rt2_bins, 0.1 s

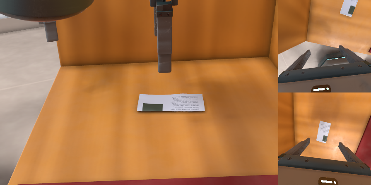R 706 -116 157, 5 15 -99, -35 -92 -16, 128. L 510 107 166, 0 0 -100, 0 -100 0, 128. Camera 428 -754 439, 29 83 -48, 93 -36 -5

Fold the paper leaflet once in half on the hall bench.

0 128 128 128 128 128 128 0 128 128 128 128 128 128 0
